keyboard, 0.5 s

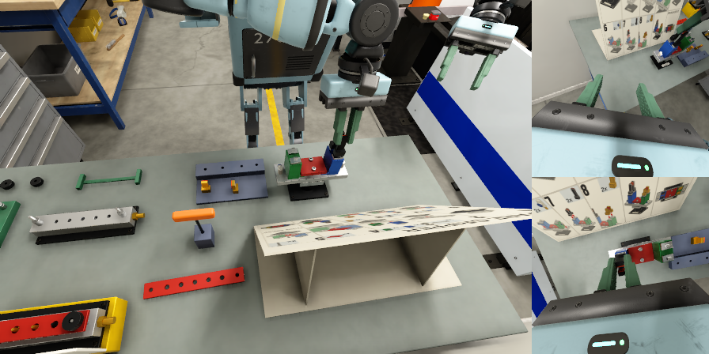R 167 379 362, 3 95 -31, -99 -2 -13, 15. L 444 339 508, -35 63 -69, -89 1 46, 60. Base. Camera 566, 2 82 57, 100 -2 0

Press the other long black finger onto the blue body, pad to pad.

R> f11 x15
